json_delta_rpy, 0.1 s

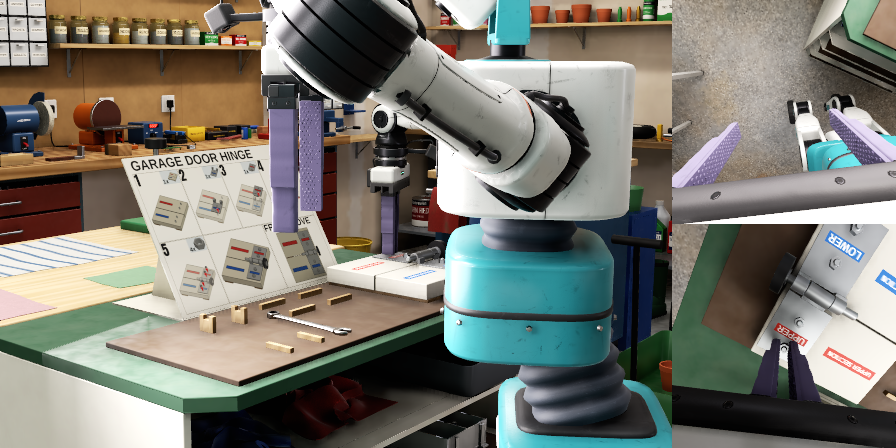R 283 -725 62, 0 0 -100, 16 99 0, 12. L 280 220 283, 0 0 -100, 0 -100 0, 128. Base. Camera 85 1201 437, 16 -97 -17, -99 -16 0

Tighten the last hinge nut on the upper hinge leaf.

{"right": {"rotation": {"roll": 0.0, "pitch": 0.0, "yaw": -0.9}, "grip": 0.21}}
